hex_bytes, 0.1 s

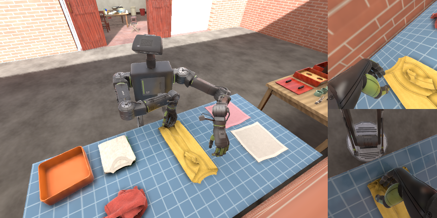R 8 783 690, -41 69 -60, 39 73 56, 33, tips 15 23 125, 21 71 126, 4 70 125, -13 70 122, -28 70 110. L 266 716 447, -14 99 -2, -20 -1 98, 30, tips 15 -24 124, 21 -69 125, 4 -69 125, -12 -70 121, -28 -72 109. Base. Camera 1607, 0 68 74, 100 0 0

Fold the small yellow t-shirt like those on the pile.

8097FF7E97D681980DA077FF813803800800800800800800800800800800800800800800800800800800AF2800800800800800800800800800800800800800800800800800800
